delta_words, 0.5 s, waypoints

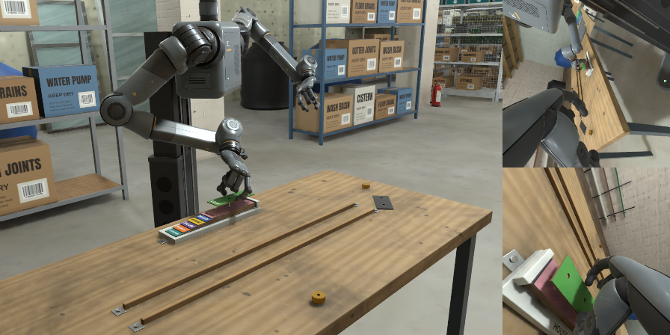R -74 460 1248, -39 84 -39, 62 -8 -78, 27, tips 17 17 108, 27 75 109, 6 45 64, -14 43 57. L 247 307 1859, 41 84 -35, 53 9 84, 36, tips 17 -10 113, 27 -82 114, 6 -44 74, -13 -40 66. Base. Camera 525, -1 28 96, 100 2 0

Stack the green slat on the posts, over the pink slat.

R down 4 cw 1 close 15t503515496i499486495m500500500r500500500 L right 0 tipaway 0 open 1t500500500i500500500m500500500r500500500 B500500499
